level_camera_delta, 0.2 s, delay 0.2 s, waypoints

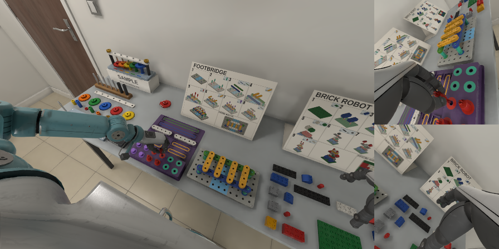R 413 415 104, 0 100 0, 43 0 90, 96, tips 15 -12 123, 21 106 124, 4 106 125. L -116 588 342, 7 100 2, -94 8 -32, 6, tips 15 -36 124, 24 -56 125, 6 -58 125. Base. Camera 669, 0 77 64, 100 0 0

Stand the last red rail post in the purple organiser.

R499500500 L500512500500500501494t502481493i498511496m500509496 B499500500
